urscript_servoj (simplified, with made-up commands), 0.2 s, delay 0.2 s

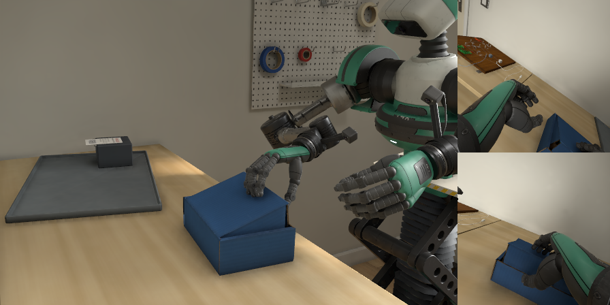R joints 58 28 -69 117 -3 -73 85, 542 40 106, 48 30 -82, 87 -7 48, 60, tips 16 11 125, 21 86 125, 4 87 125, -13 88 121, -28 87 109. L joints 2 78 -2 135 20 -41 135, 529 231 189, 60 -68 -41, -75 -66 0, 26, tips 15 -26 125, 21 -67 126, 4 -67 125, -13 -68 122, -28 -69 110. Torso joints 232. Base. Camera 1033 746 430, -46 -85 -26, -88 48 1
right: servoj([1.0183, 0.4940, -1.1995, 2.0346, -0.0525, -1.2786, 1.4854])
right: rq_move(95)
right: set_thumb([0.016, 0.011, 0.125])
right: set_index([0.021, 0.086, 0.125])
right: set_middle([0.004, 0.087, 0.125])
right: set_ring([-0.013, 0.088, 0.121])
right: set_little([-0.028, 0.087, 0.109])
left: servoj([0.0409, 1.3543, -0.0324, 2.3493, 0.3570, -0.7134, 2.3586])
left: rq_move(186)
left: set_thumb([0.015, -0.026, 0.125])
left: set_index([0.021, -0.067, 0.126])
left: set_middle([0.004, -0.067, 0.125])
left: set_ring([-0.013, -0.068, 0.122])
left: set_little([-0.028, -0.069, 0.110])
set_torso([0.232])
set_base([0.000, 0.000, 0.0000])

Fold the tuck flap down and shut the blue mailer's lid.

right: servoj([0.9715, 0.5322, -1.2087, 2.0575, -0.0731, -1.2577, 1.5045])
right: rq_move(89)
right: set_thumb([0.015, 0.009, 0.125])
right: set_index([0.021, 0.086, 0.126])
right: set_middle([0.004, 0.086, 0.125])
right: set_ring([-0.013, 0.086, 0.122])
right: set_little([-0.027, 0.088, 0.109])
left: servoj([0.0444, 1.3543, -0.0353, 2.3489, 0.3578, -0.7139, 2.3579])
